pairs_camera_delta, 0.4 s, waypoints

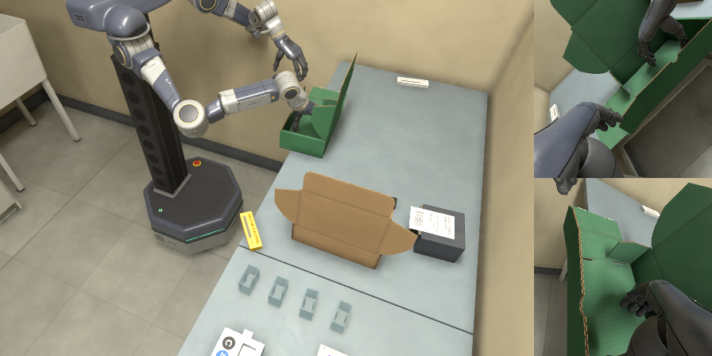R 137 -179 1319, -6 69 72, 86 -33 39, 69, tips 15 5 124, 21 89 125, 4 89 125, -12 89 122, -28 91 108. L 81 -405 1441, -1 67 74, -83 -41 37, 96, tips 15 12 123, 21 -104 125, 4 -106 125, -12 -105 121, -28 -103 103. Base. Camera 1783, 0 -67 -74

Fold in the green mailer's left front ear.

R: position x=+0 y=+29 z=+29 rotation rx=+0.1 ry=-1.3 rz=-1.6 grip=+1 thumb thumb_x=+0 thumb_y=+0 thumb_z=+0 index index_x=+0 index_y=+0 index_z=+0 middle middle_x=+0 middle_y=+0 middle_z=+0 ring ring_x=+0 ring_y=+0 ring_z=+0 little little_x=+0 little_y=+0 little_z=+0 | L: position x=-7 y=+1 z=+6 rotation rx=+0.6 ry=-1.0 rz=-0.6 thumb thumb_x=+0 thumb_y=+1 thumb_z=+0 index index_x=+0 index_y=-2 index_z=+0 middle middle_x=+0 middle_y=+0 middle_z=+0 ring ring_x=+0 ring_y=-2 ring_z=+0 little little_x=+0 little_y=-1 little_z=+0 | base forward=+0 left=+0 turn_left=+0.0
